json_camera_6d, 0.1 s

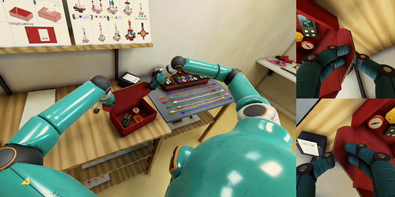R 13 -78 866, -59 42 69, -21 74 -63, 7, tips 0 -16 146, 12 6 146, -12 11 146. L -211 19 709, -19 28 94, -91 -40 -7, 0, tips 0 13 145, 12 -1 144, -12 -7 146. Base. Camera 701, 15 -73 -66
{"right": {"position": [0.013, -0.078, 0.866], "rotation": [0.782, 0.516, 0.349, -0.209, 0.745, -0.634], "gripper": 0.007, "thumb": [0.000, -0.016, 0.146], "index": [0.012, 0.006, 0.146], "middle": [-0.012, 0.011, 0.146]}, "left": {"position": [-0.211, 0.019, 0.709], "rotation": [-0.363, 0.872, -0.328, -0.912, -0.404, -0.065], "gripper": 0.000, "thumb": [0.000, 0.013, 0.145], "index": [0.012, -0.001, 0.144], "middle": [-0.012, -0.007, 0.146]}, "base": [0.000, 0.000, 0.000]}

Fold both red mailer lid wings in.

{"right": {"position": [0.011, -0.069, 0.858], "rotation": [0.714, 0.676, 0.181, -0.430, 0.628, -0.649], "gripper": 0.000, "thumb": [0.000, 0.001, 0.139], "index": [0.012, -0.001, 0.142], "middle": [-0.012, 0.001, 0.142]}, "left": {"position": [-0.198, 0.023, 0.709], "rotation": [-0.104, 0.943, -0.316, -0.958, -0.180, -0.221], "gripper": 0.000, "thumb": [0.000, -0.008, 0.134], "index": [0.012, 0.010, 0.137], "middle": [-0.012, 0.013, 0.136]}, "base": [0.000, 0.000, 0.000]}
